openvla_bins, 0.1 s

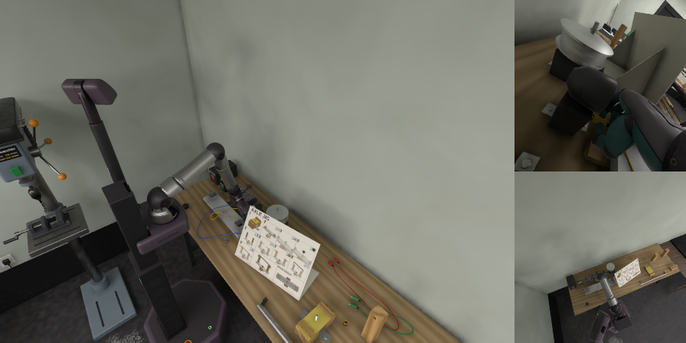R -39 302 1667, 20 85 48, 54 31 -78, 1, tips 17 35 106, 19 57 108, 7 45 63, -10 42 56, -22 42 51. Base. Camera 1229, -3 -82 -57

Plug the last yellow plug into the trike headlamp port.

130 128 129 128 128 128 0 128 128 128 128 128 128 128 128 128 128 128 128 128 128 128 128 128 128
